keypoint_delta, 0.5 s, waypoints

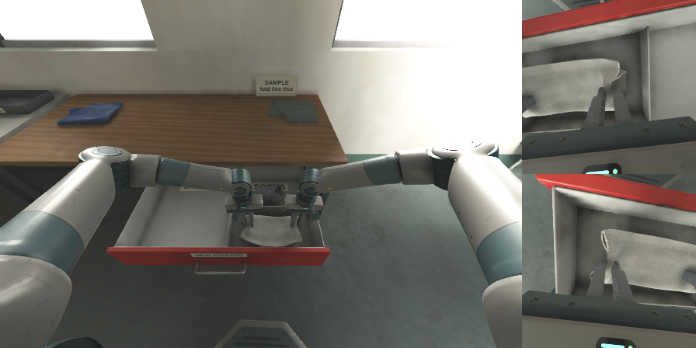R 141 717 402, -7 100 0, -100 -7 1, 14. L -50 717 404, 7 100 0, -100 7 1, 16. Base. Head 2 46. Camera 1444, 0 72 69, 100 0 0

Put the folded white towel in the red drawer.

R501525500493499501506500500 L499526499507499501492500501 B500500500 E501500
